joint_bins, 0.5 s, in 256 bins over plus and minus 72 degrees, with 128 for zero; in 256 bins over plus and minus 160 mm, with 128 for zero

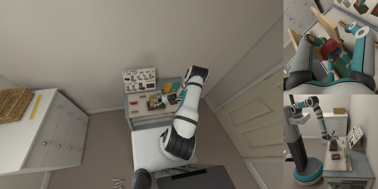R joints 32 67 99 74 57 2, 548 -66 150, 35 74 -58, -2 -61 -79, 31, tips 0 -30 146, 64 -21 147, 12 17 147, -12 16 147, -63 -21 147. Torso joints 914. Base. Camera 15 174 1050, 57 -9 -82, -15 -99 0

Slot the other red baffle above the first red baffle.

138 119 132 115 132 133 50 128 128 128 128 128 128 128 128 128 128 128 128 128 128 128 128 128 128 128
